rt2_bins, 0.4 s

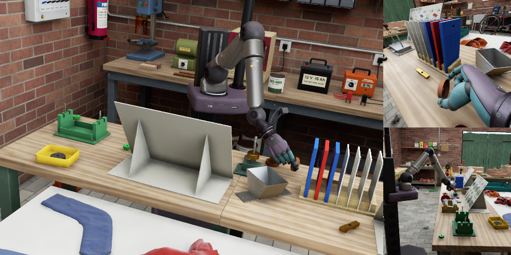R 635 214 51, 12 64 -76, 99 -11 7, 34, tips 15 12 124, 15 77 125, 6 45 62, -10 43 56, -22 42 51. Base. Camera 1991 -454 733, -91 17 -37, 15 98 9

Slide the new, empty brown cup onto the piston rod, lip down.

0 126 130 118 148 135 120 206 128 128 128 128 128 128 128 128 128 128 128 128 128 128 128 128 128 128
